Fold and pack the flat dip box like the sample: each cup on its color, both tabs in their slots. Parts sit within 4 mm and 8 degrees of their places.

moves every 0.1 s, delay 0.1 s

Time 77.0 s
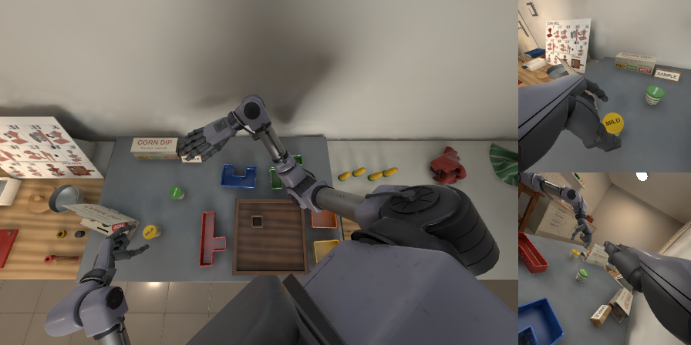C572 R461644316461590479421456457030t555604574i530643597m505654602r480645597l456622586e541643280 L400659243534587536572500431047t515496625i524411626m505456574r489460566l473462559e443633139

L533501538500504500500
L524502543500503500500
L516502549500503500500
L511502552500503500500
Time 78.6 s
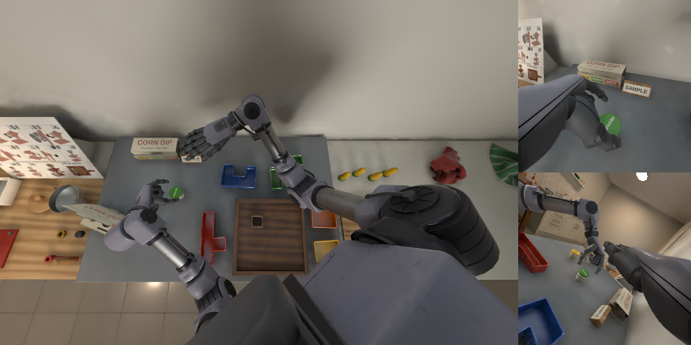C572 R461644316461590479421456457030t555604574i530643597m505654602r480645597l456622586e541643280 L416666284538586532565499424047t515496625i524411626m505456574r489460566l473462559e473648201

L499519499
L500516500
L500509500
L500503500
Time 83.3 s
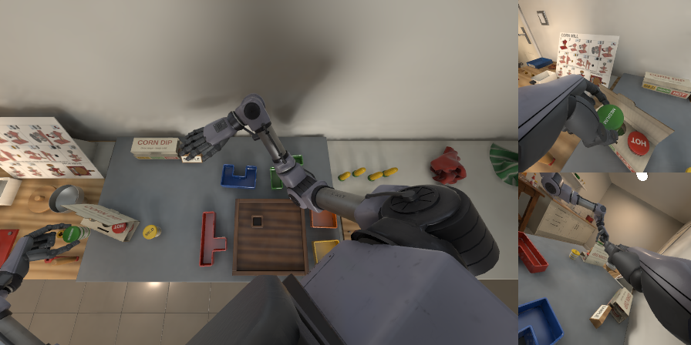C572 R461644316461590479421456457030t555604574i530643597m505654602r480645597l456622586e541643280 L350650246539582541569503427031t515486624i523425625m505455563r488457555l472460551e415620163

L507532523
L505519515
hold
hold
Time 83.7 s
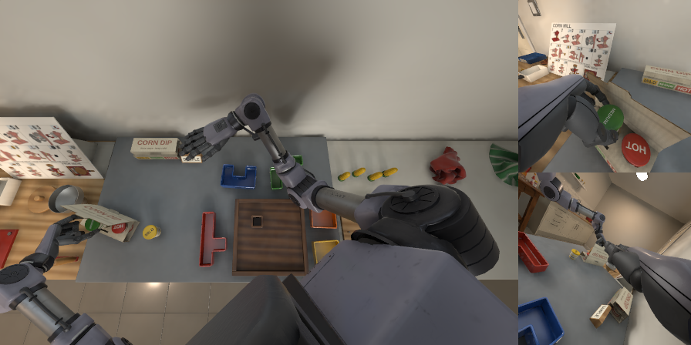C572 R461644316461590479421456457030t555604574i530643597m505654602r480645597l456622586e541643280 L352661253539582541569503428031t515486624i523425625m505455563r488457555l472460551e419626174

hold
hold
hold
L499504502
L499508505
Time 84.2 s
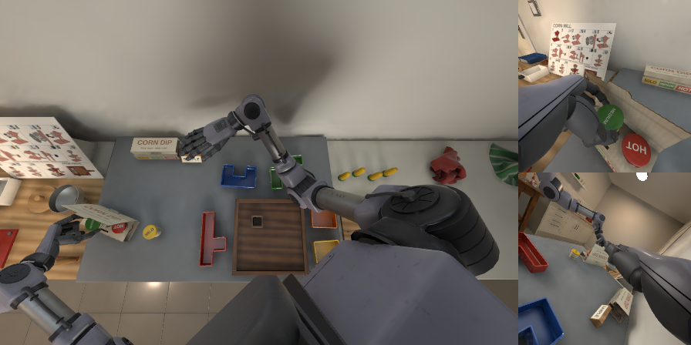C572 R461644316461590479421456457030t555604574i530643597m505654602r480645597l456622586e541643280 L352661253539583541569503428031t515486624i523425625m505455563r488457555l472460551e420626174

L500513506499501500500
L501515504497501501500
L501516503496500502500
L501514502496500502500
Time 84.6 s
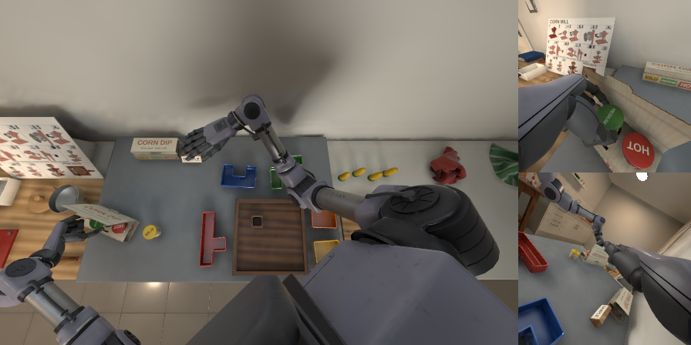C572 R461644316461590479421456457030t555604574i530643597m505654602r480645597l456622586e541643280 L352666255539583539568502427031t515486624i523425625m505455563r488457555l472460551e420627178

L501512502496500501500
L500510501497500501500
L500509501498500501500
L500507500
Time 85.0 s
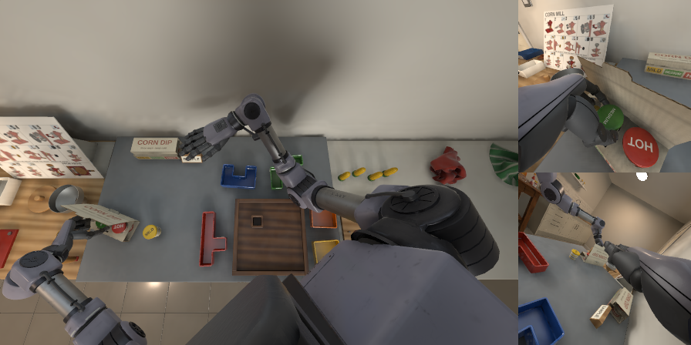C572 R461644316461590479421456457030t555604574i530643597m505654602r480645597l456622586e541643280 L352671256537586535568500427031t515486624i523425625m505455563r488457555l472460551e421628181

L500504500
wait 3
Lt501494499i499506499
Lt500501500i500501500
Li500499500
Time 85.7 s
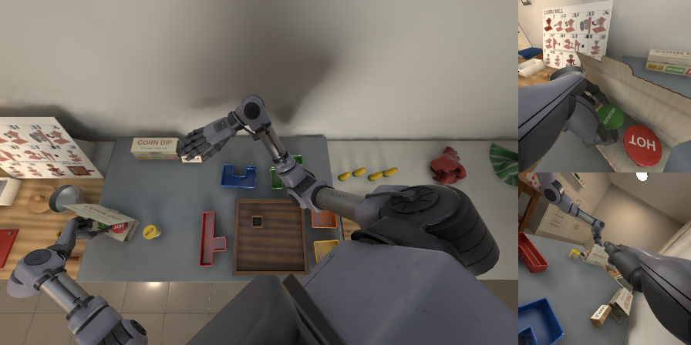C572 R461644316461590479421456457030t555604574i530643597m505654602r480645597l456622586e541643280 L352673256537586534568500427031t515486624i523425625m505455563r488457555l472460551e422628182

hold
Lt500501500i500499500
Li500499500
Lt500505500i501495500m500500501r500500501
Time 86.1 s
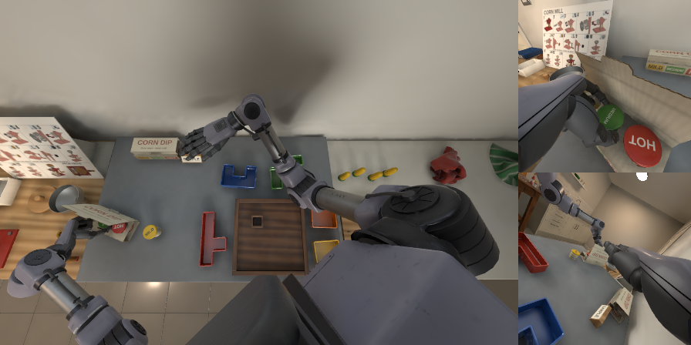C572 R461644316461590479421456457030t555604574i530643597m505654602r480645597l456622586e541643280 L352673256537586534568500427033t515488624i523423626m505455563r488457555l472460551e422628182

Lt500506500i501493500m500501505r500502505l500501504
Lt500506500m500500506r500501505l501502505
Li500498500m500500506r500501505l501502506
Lt499502500m500500506r500501505l500501505
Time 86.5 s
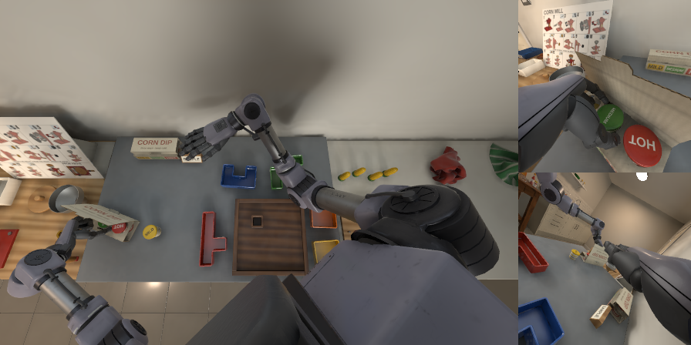C572 R461644316461590479421456457030t555604574i530643597m505654602r480645597l456622586e541643280 L352673256537586534568500427041t515493624i524417626m505456567r488458559l473462554e422628182

Lm500501505r500501505
Lt499500500r500501504
Lt499499500l500500501
Lt499498500
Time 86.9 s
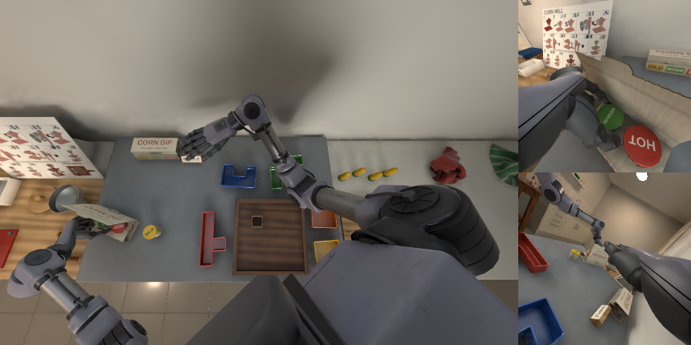C572 R461644316461590479421456457030t555604574i530643597m505654602r480645597l456622586e541643280 L352673256537586534568500427043t515495624i524417626m505457574r489460566l473463559e422628182

L499494498t499503500i500495500
L498484494t499504500
L498473487t500502500
L501467481t501499500
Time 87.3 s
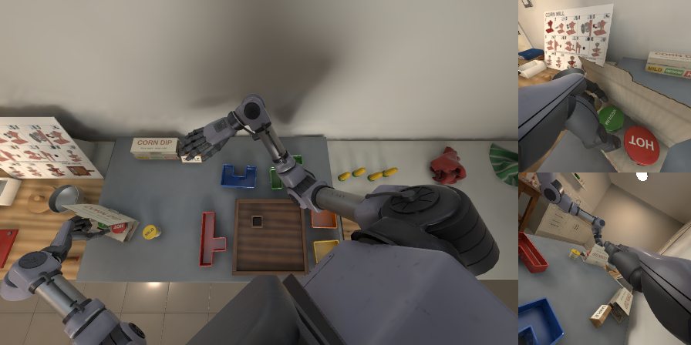C572 R461644316461590479421456457030t555604574i530643597m505654602r480645597l456622586e541643280 L352669254537586534568500427047t514497624i524412626m505457574r489460566l473463560e421628180

L509467477
L521469475
L532472475500501500500
L540475476
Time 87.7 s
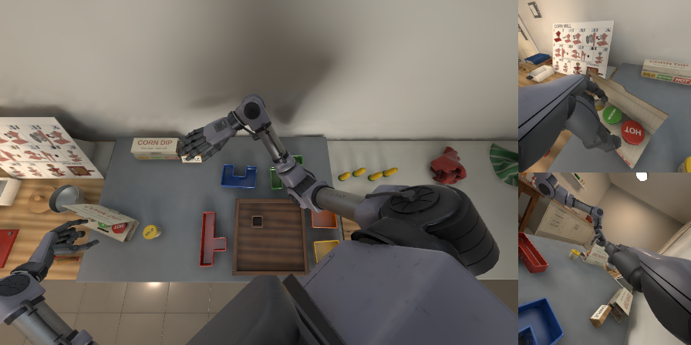C572 R461644316461590478421456457030t555604574i530643597m505654602r480645597l456622586e541643280 L357656245536587534569500427046t515496624i524412626m505457574r489460566l473463560e421626164

L543476477500502499500
L545477478
L544485485500502499500
L542496494501502499500
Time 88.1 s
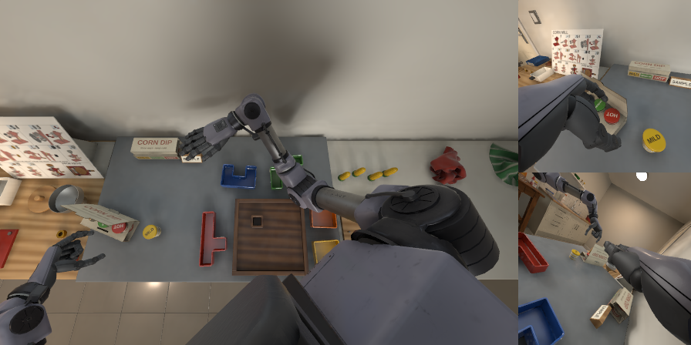C572 R461644316461590478421456457030t555604574i530643597m505654602r480645597l456622586e541643280 L375646236536587533567500426046t515496624i524412626m505457574r489460566l473463560e422615138

L538510506501502499500
L535523517
L533532525501501499500
L533536529
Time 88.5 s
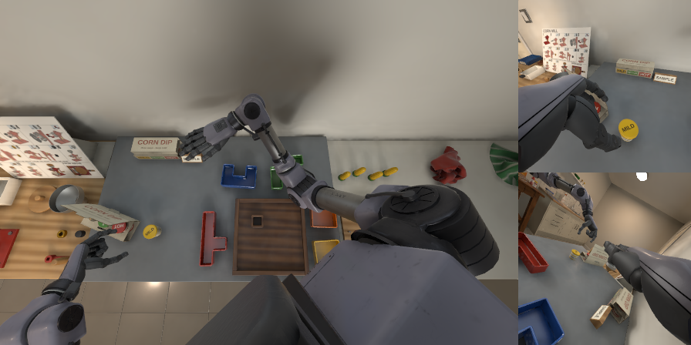C572 R461644316461590478421456457030t555604574i530643597m505654602r480645597l456622586e541643280 L390652239538587533566500425046t515496624i524412626m505457574r489460566l473463560e427616132

L526529523500501500500
L513514511
hold
hold
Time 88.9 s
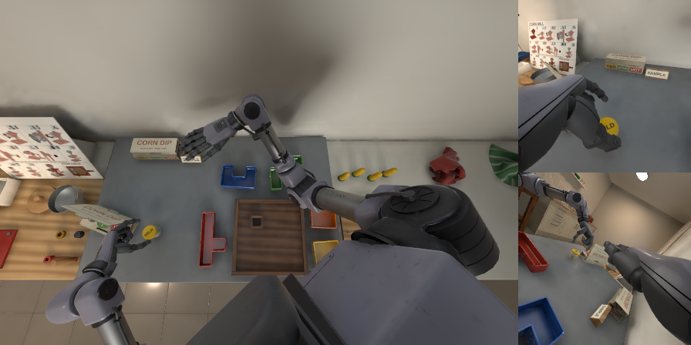C572 R461644316461590479421456457030t555604574i530643597m505654602r480645597l456622586e541643280 L399661246538586532565500424046t515496624i524412626m505457574r489460566l473463560e443637147

hold
hold
L498510499
L496520499
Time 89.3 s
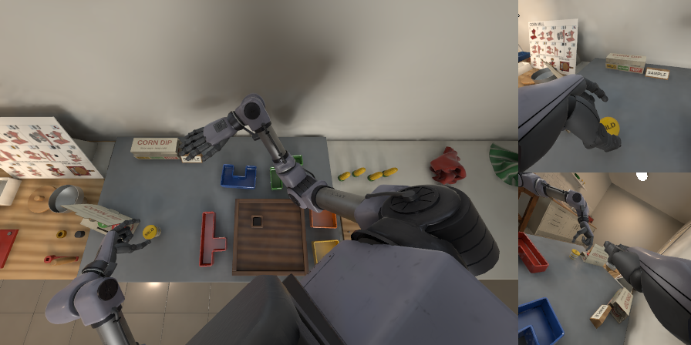C572 R461644316461590479421456457030t555604574i530643597m505654602r480645597l456622586e541643280 L399661246538587532565500424046t515496624i524412626m505457574r489460566l473463560e443636147

L497524499
L498522499
L499519499
L500515499
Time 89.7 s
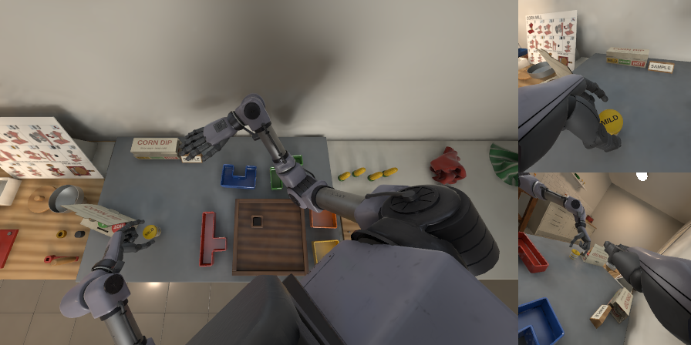C572 R461644316461590479421456457030t555604574i530643597m505654602r480645597l456622586e541643280 L397670246539586532565500424046t515496624i524412626m505457574r489460566l473463560e446639148

L500509500
hold
hold
hold
Lt500499500i500502500
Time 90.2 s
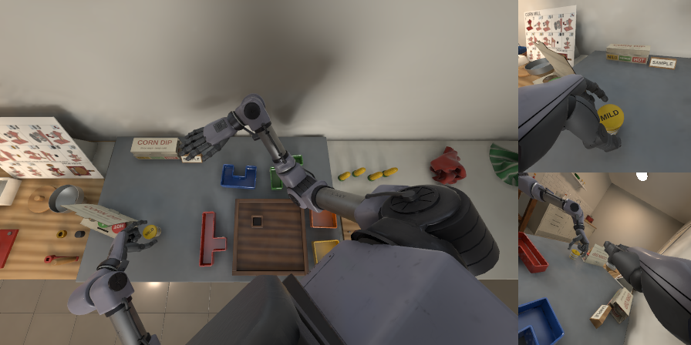C572 R461644316461590479421456457030t555604574i530643597m505654602r480645597l456622586e541643280 L397674246538587532565500424046t515496624i524412626m505457574r489460566l473463560e448640150

Lt500496500i500506500
Lt500492500i499509500
Lt500490500i499510500
Lt500490500i500505500
Lt500492500i500505500
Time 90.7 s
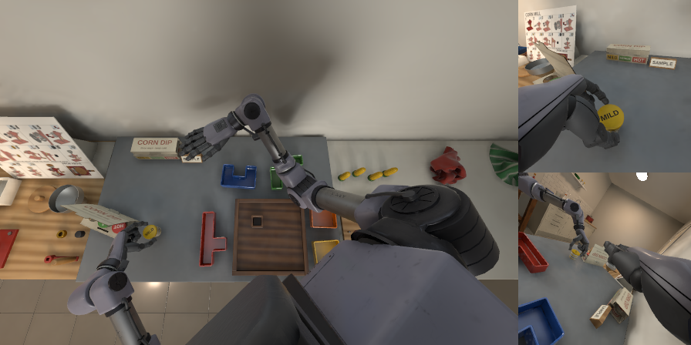C572 R461644316461590479421456457030t555604574i530643597m505654602r480645597l456622586e541643280 L397674246538587532565500424035t515488624i523421626m505457574r489460566l473463560e448640150

Lt500502500i500503500
Lt500499500i499508499m500500499r500500498l500500499
Lt501494499i499512498m500500497r500500497l500500497
Lt501490499i499510498r500500497
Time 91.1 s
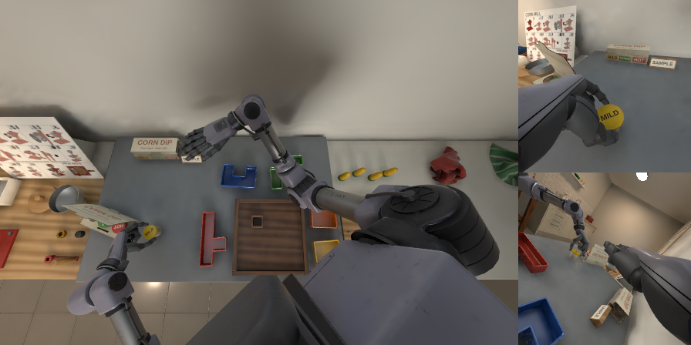C572 R461644316461590479421456457030t555604574i530643597m505654602r480645597l456622586e541643280 L397673246538587532565500424032t515487625i523424626m505457574r489460566l473463559e448640150

Lt501487498i499511498m500500497r500500497l500500497
Lt501487498m500500497r500500497l500500498
Li499511498m500500497r500500497l500500498
Lt502488499m500500497r500500497l500500498
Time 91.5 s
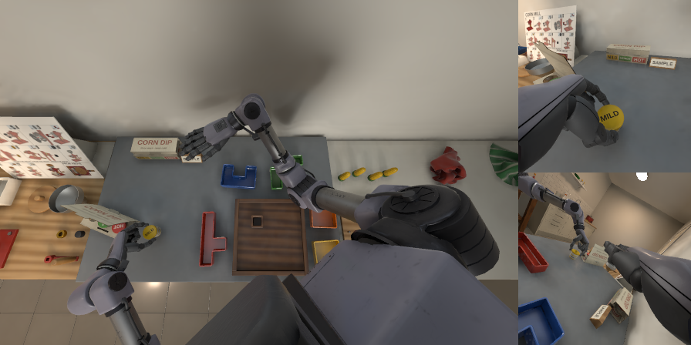C572 R461644316461590479421456457030t555604574i530643597m505654602r480645597l456622586e541643280 L397673246538587532565500424030t514486624i523425625m505457570r489460562l473463556e448640150

hold
L500498500m500500497r500499497l500499498
L500488500
L499475500
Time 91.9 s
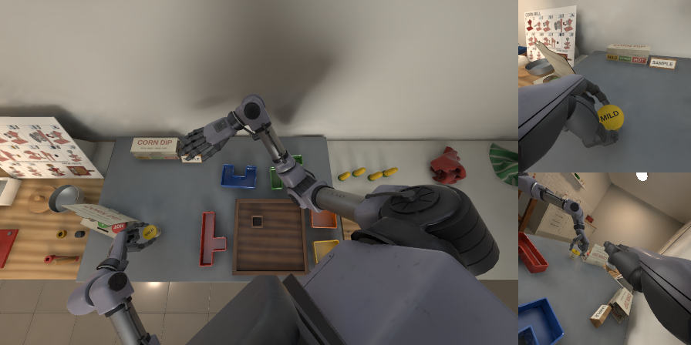C572 R461644316461590479421456457030t555604574i530643597m505654602r480645597l456622586e541643280 L397673246538587532565500424030t515486624i523425625m505457566r488459557l473462553e448640149

L496463499500499500500m500499498r500499499l500499499
L493457498
L487454494501499499500
L480453491501498499500m500499499r500499499l500499499
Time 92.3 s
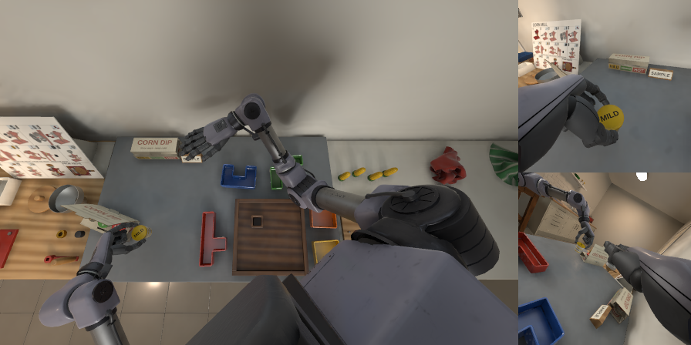C572 R461644316461590479421456457030t555604574i530643597m505654602r480645597l456622586e541643280 L396658245538587533566500425031t515486624i523425625m505456563r488458556l472461552e441635145

L472457487501497499500
L466465486502497499500
L459477485502497499500
L454487487502496499500
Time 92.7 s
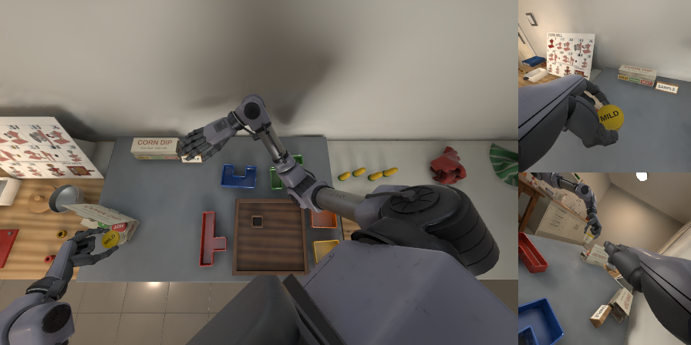C572 R461644316461590479421456457030t555604574i530643597m505654602r480645597l456622586e541643280 L384642240538585536568500427031t515486624i523425625m505455563r488457555l472460551e425615135

L452499494502496499500
L452509502502496500500
L454518513502496500500
L454522520502496500500
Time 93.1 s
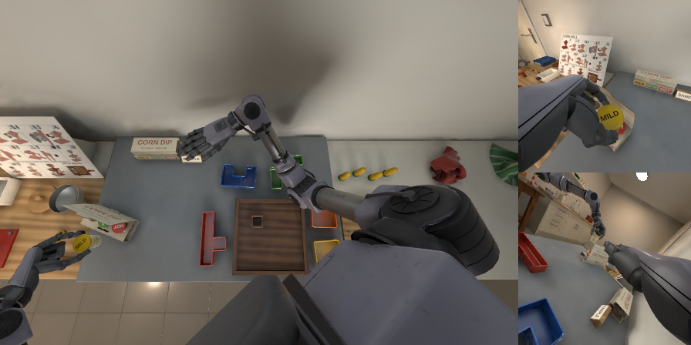C572 R461644316461590479421456457030t555604574i530643597m505654602r480645597l456622586e541643280 L364642238537584540572502431031t515486624i523425625m505455563r488457555l472460551e419612139

L456524524502497499500
L457524526501497500500
L460524526501496500500
L466524526
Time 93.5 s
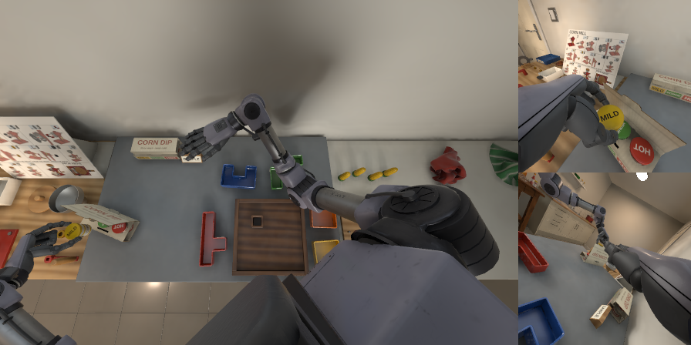C572 R461644316461590479421456457030t555604574i530643597m505654602r480645597l456622586e541643280 L346651248536582544575502434031t514486624i523425625m505455563r488457555l472460551e417622165

L477525526500498500500
L488523525
L496516516499499501500
hold
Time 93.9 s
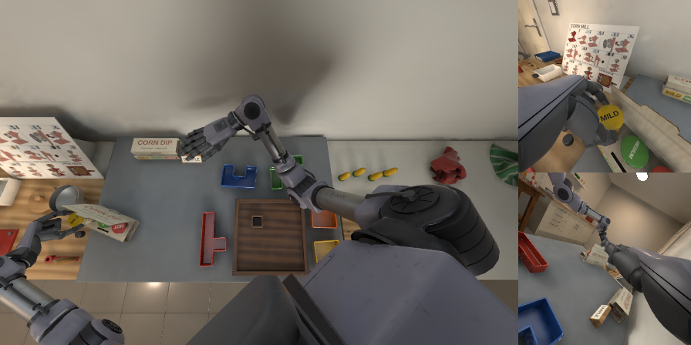C572 R461644316461590479421456457030t555604574i530643597m505654602r480645597l456622586e541643280 L337660258536581546577502436031t514486624i523425625m505455563r488457555l472460551e413618186

hold
hold
L500504505
L500509508
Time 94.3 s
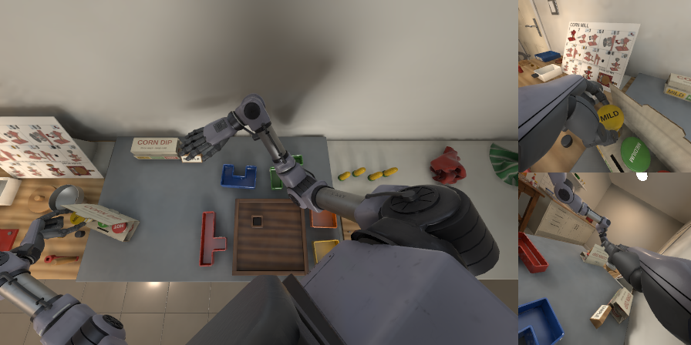C572 R461644316461590479421456457030t555604574i530643597m505654602r480645597l456622586e541643280 L337661258535582546577503437031t514486624i523425625m505455563r488457555l472460551e413618189

L500513507499500501500
L500515504497500501500
L501516502495500501500
L501515503495500502500
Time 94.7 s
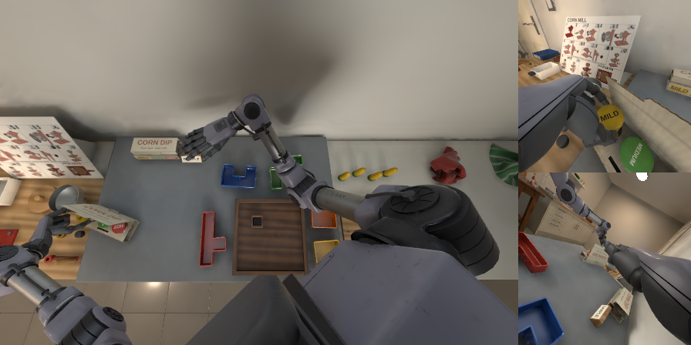C572 R461644316461590479421456457030t555604574i530643597m505654602r480645597l456622586e541643280 L337667261534583544577502436031t514486624i523425625m505455563r488457555l472460551e413617193

L501513502496500502500
L501510502497500502500
L500508501497500501500
L500506501
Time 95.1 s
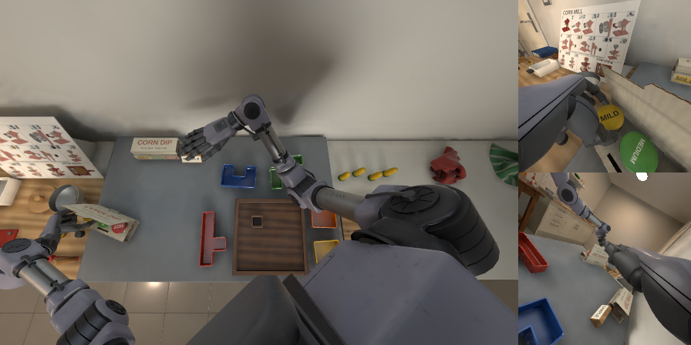C572 R461644316461590479421456457030t555604574i530643597m505654602r480645597l456622586e541643280 L337672261532586539577500436031t514486624i523425625m505455563r488457555l472460551e414617196

hold
hold
L500501500
hold
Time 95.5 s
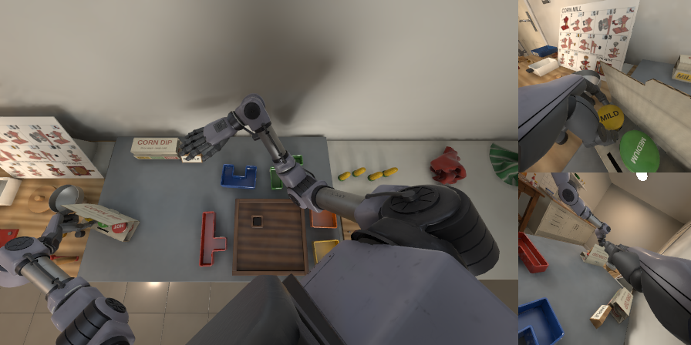C572 R461644316461590479421456457030t555604574i530643597m505654602r480645597l456622586e541643280 L337673261532587538577499436031t515486624i523425625m505455563r488457555l472460551e414616197

hold
Lt502491499i499509499
Lt501497500i500503500
Lt500501500i500499500
hold
Lt500501500i500499500
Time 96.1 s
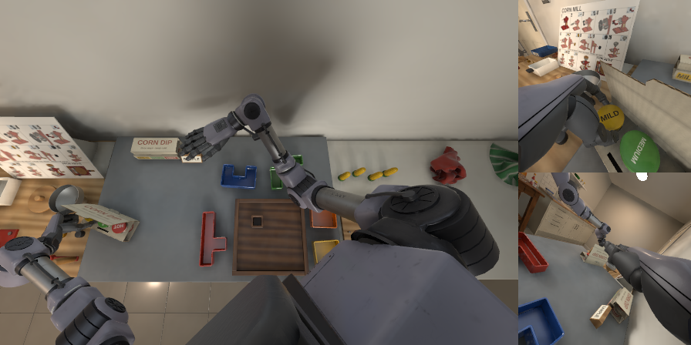C572 R461644316461590479421456457030t555604574i530643597m505654602r480645597l456622586e541643280 L337673261532587538577499436033t515488624i523424626m505455563r488457555l472460551e414616198

Li500499500
Lt499503500i500497500
Lt500506500i501494500m500501503r500501503l500501502
Lm500502507r500501505l500502505
Li500496500m500502507r500501506l501502505
Lt499503500m500500506r500501506l500501505
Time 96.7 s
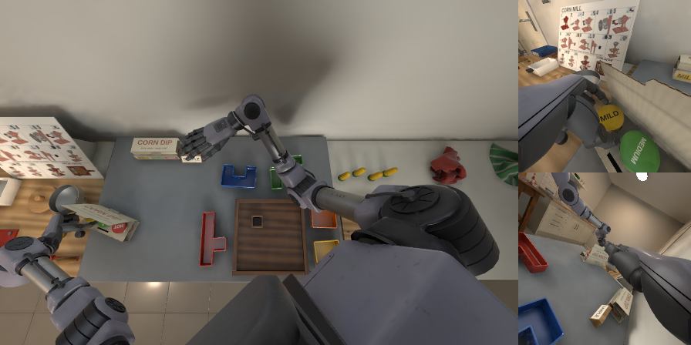C572 R461644316461590479421456457030t555604574i530643597m505654602r480645597l456622586e541643280 L337673261532587538577499436040t515492624i524418626m505456566r488458558l473461553e414616198

Lt499502500m500500505r500501505l500500504
Lt499501500r500501504
Lm500500502
Lt499500500
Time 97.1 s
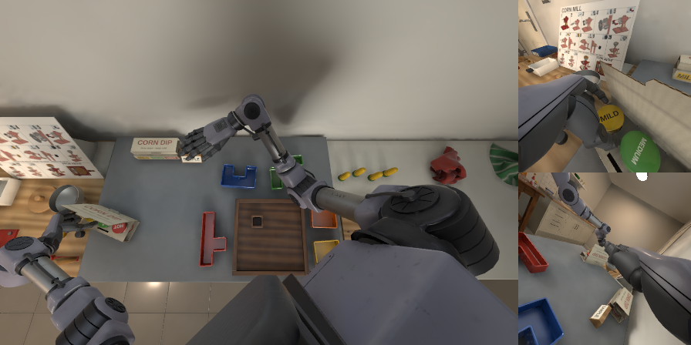C572 R461644316461590479421456457030t555604574i530643597m505654602r480645597l456622586e541643280 L337673262532587538577499436042t515494624i524417626m505457574r489460565l473462559e414616198

Lt499499500
hold
L500501499
Lt499498500
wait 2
L499490496
L497479491t499498500
L493468483
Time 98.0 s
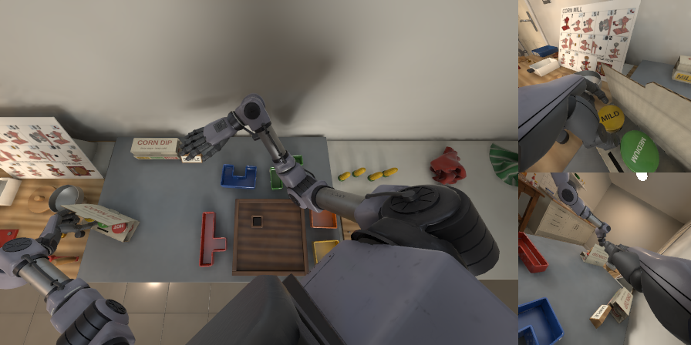C572 R461644316461590479421456457030t555604574i530643597m505654602r480645597l456622586e541643280 L337671260532587538577499436041t514492624i524417626m505457574r489460566l473462559e414617196

L492466479t501499500
L494476485
L498491494
hold
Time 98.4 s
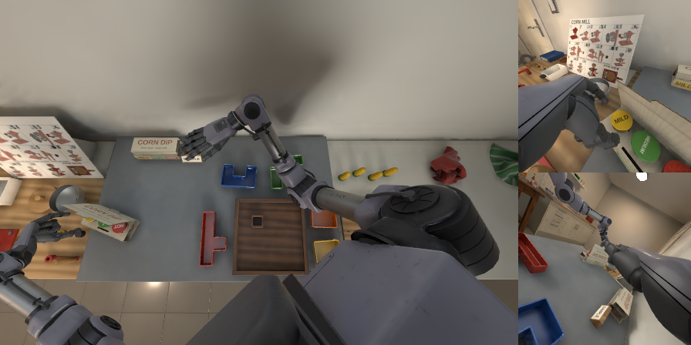C572 R461644316461590478421456457030t555604574i530643597m505654602r480645597l456622586e541643280 L334660254532587538577499436040t515491624i524417626m505457574r489460566l473462559e413617188

hold
hold
hold
Lt504497501i500496500m500500501
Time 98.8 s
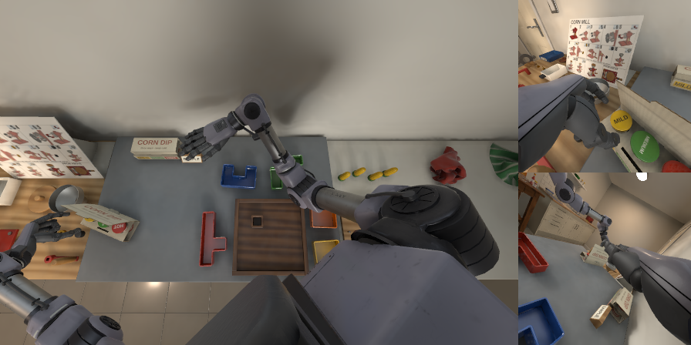C572 R461644316461590479421456457030t555604574i530643597m505654602r480645597l456622586e541643280 L334660254532587538577499436039t515491624i524417626m505457574r489460566l473462559e412617188

Lt530481499i502481497m500501515r500501507l500501502
Lt551457486i504465491m500472545r500492534l501502514
Lt548437468i505456481m500419544r497450553l496478539
Lt516430456i504462476m500399513r492406529l487434536
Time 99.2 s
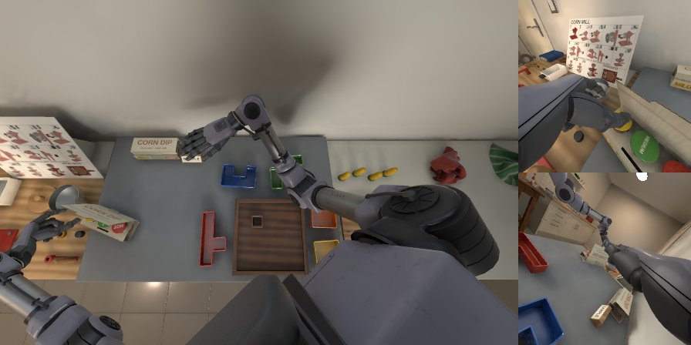C572 R461644316461590479421456457030t555604574i530643597m505654602r480645597l456622586e541643280 L334660254532587538577499436031t559462618i527388620m505444610r489458591l474464570e412617188

Lt487445463i503478483m500426485r492408494l484421511
Lt481471480i501490490
Lt491493496i500501501m500494495r498485489
Lt498507506i497523519m500522513r501505504l499497497
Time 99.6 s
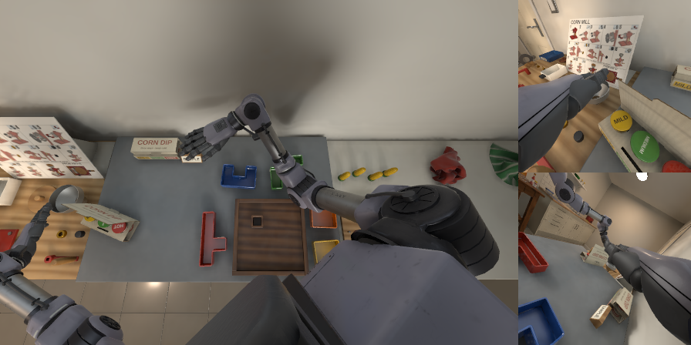C572 R461644316461590479421456457030t555604574i530643597m505654602r480645597l456622586e541643280 L334660254532587538577500436027t558398575i530359599m505353608r480359601l457385592e412617188

Lt495521512i494555529m500570514r504544520l504516509
Lt484533511i492575522m500595480r508587502l512558508
Lt471542503i493569505m500572453r507586463l515572481
Lt472536495i496541496m500530456r503551447l511554461
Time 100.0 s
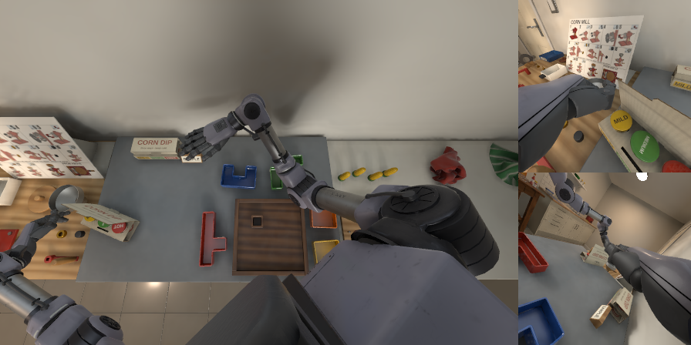C572 R461644316461590479421456457030t555604574i530643597m505654602r480645597l456622586e541643280 L335660254532587538577499436000t547424588i523424629m505443608r487430614l466426603e412617188

Lt480524496
Lt490511495i500505498m500501494
Lt495502497i500502499r500500497l500501494
Rt503499501i500498502m500499500 Lt498501497i500503499r500500499l500500495
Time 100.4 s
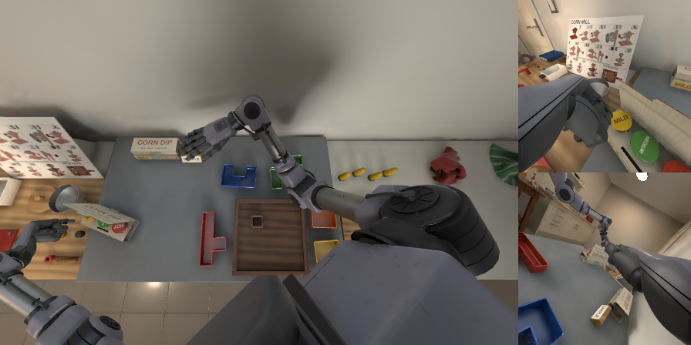C572 R461644316461590479421456457030t555604574i530643597m505654602r480645597l456622586e541643280 L335660254532587538577499436000t522455582i520453624m505456575r489460567l473462564e412617188

Rt519481512i499490511m500494506r500498502 Lt499501498
Rt521453530i498481518m500479516r501489511l501497504
Rt499425544i497473521m500471519r502483515l501494507 Li500500501
Rt456412539i497474516m500464515r503468520l503488513
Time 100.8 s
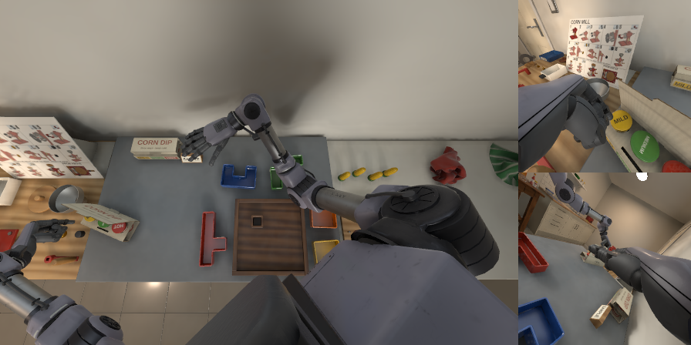C572 R461644316461590479421456457046t576573595i529629611m505639614r481638605l456620588e541643280 L334660254532587538577499436000t521456580i520455623m505457575r489460566l473462559e412617188

Rt446431520i498481509m500474507l503486512 Li500498501
Rt459461503r502482507
Rt483481497m500495501
Rt490492498l501496503
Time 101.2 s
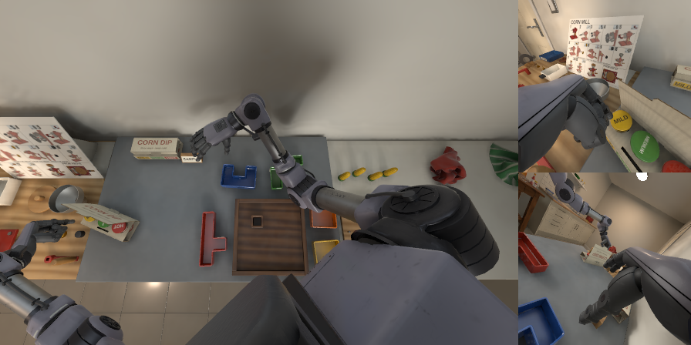C572 R461644316461590479421456457096t523493625i526605624m505608625r484608621l459606601e541643280 L334660254532587538577499436000t521456580i520453624m505457575r489460566l473462559e412617188

Rm500499500 B501500503
B504500512
B507500525
L499499500 B511500540
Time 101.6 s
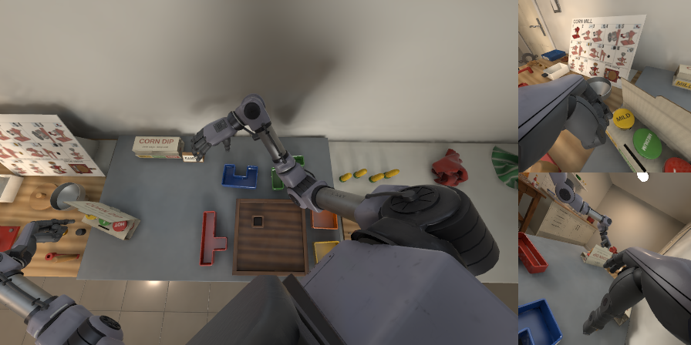C572 R455645314462590478422456456096t516487623i526605624m505606625r484607621l460602603e536643278 L329661251532587538578499437000t521456580i520453625m505457575r489460566l473462559e407618187

B515500552
B519500564
B521500572
B522500578
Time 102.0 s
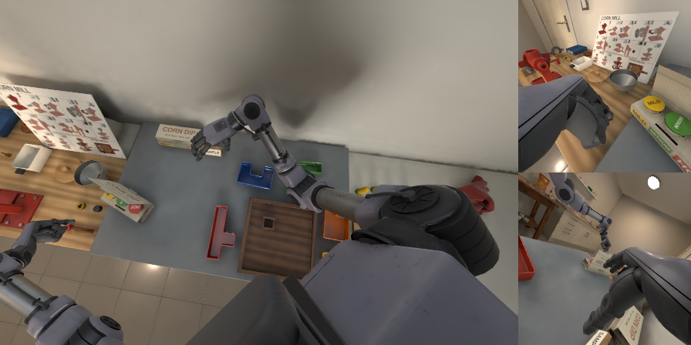C572 R455642316462590478422456455096t516487623i526605624m505606625r484607621l460602603e538641281 L330658252531587539578500438000t521456580i520453625m505457575r489460566l473462559e409616190

B523500580
B523500578
B522500574
B519500567
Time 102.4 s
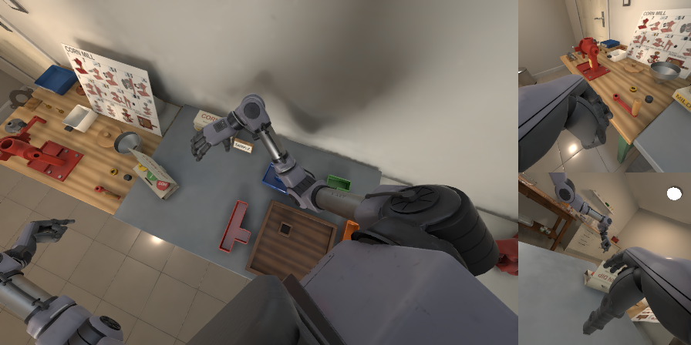C571 R457646313462590478422456455096t516487623i526605624m505606625r484607621l460602603e541645278 L332662249531587539578500438000t521456580i520453625m505457575r489460566l473462559e411619187

B517500560
B513500546
B509500534
B505500519
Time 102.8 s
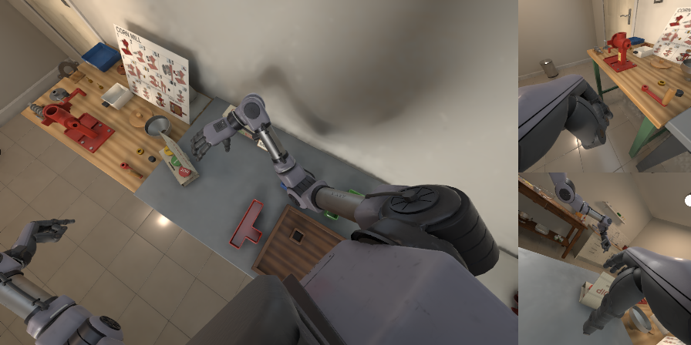C572 R456644316462590478422456456096t516487623i526605624m505606625r484607621l460602603e538643281 L330660253532587539578500437000t521456580i520453625m505457575r489460566l473462559e409617189

hold
hold
hold
hold
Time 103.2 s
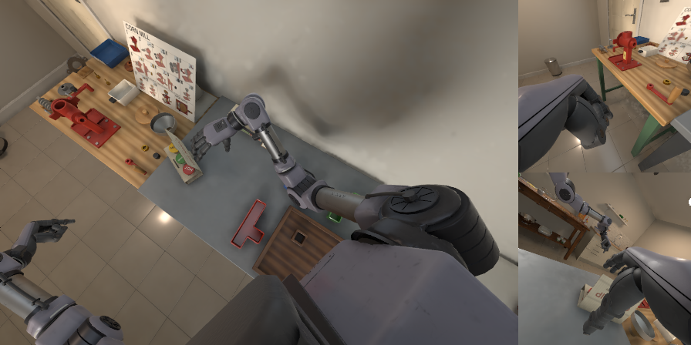C572 R455645317461590479421456457096t516487623i526605624m505606625r484607621l460602603e534644281 L328661256532587538577500436000t521456580i520453625m505457575r489460566l473462559e405618190

hold
hold
hold
R487507514499501503500t499504501i499492501m500497500r500496500l500498501 L516498514497503501500
R473515529497502505500t499507501i499489501m500493500r501493500l501495502 L532497528494506502500
